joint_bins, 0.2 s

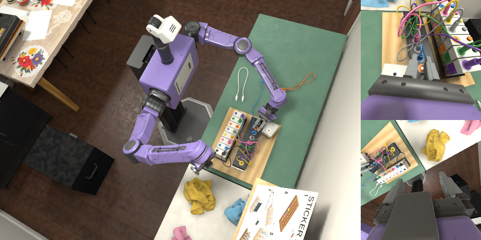R joints 154 66 52 91 -8 -146 101, 441 -420 1209, 0 0 -100, -36 -93 0, 94. L joints 85 9 70 47 -2 -76 108, 578 -63 905, -25 -75 -62, -95 32 0, 21. Torso joints 750. Base. Camera 660 -636 2490, -30 26 -92, 89 42 -17

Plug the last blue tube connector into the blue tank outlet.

128 128 128 128 128 128 128 255 132 132 128 130 131 123 130 57 128 128 128 128
